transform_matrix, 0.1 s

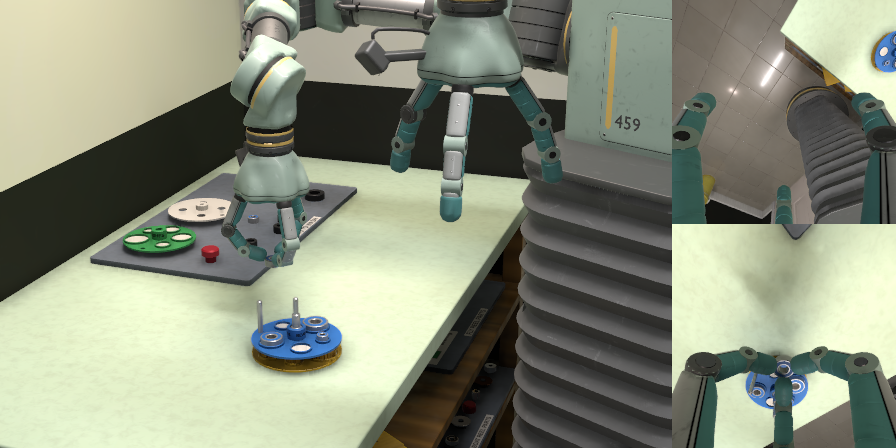R 397 -372 888, 0 0 -100, -68 74 0, 16, tips 0 -16 132, 14 8 132, -14 8 133. L 518 44 1121, 0 0 -100, 0 -100 0, 142, tips 0 82 147, 71 -41 147, -71 -41 147. Base. Camera 1269 656 1430, -65 -68 -34, -72 69 -1
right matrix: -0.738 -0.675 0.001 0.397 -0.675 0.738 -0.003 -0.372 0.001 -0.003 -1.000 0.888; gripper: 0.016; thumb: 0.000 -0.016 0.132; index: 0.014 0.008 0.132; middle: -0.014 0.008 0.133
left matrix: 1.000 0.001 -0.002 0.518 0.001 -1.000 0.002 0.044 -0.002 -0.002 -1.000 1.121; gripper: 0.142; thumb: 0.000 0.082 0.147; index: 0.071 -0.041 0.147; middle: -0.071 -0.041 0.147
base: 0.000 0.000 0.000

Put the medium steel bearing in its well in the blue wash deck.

right matrix: -0.682 -0.731 0.000 0.428 -0.731 0.682 -0.002 -0.307 0.001 -0.002 -1.000 0.899; gripper: 0.001; thumb: 0.000 -0.013 0.129; index: 0.007 0.005 0.128; middle: -0.007 0.005 0.128
left matrix: 1.000 0.001 -0.002 0.518 0.001 -1.000 0.002 0.044 -0.002 -0.002 -1.000 1.122
base: 0.000 0.000 0.001
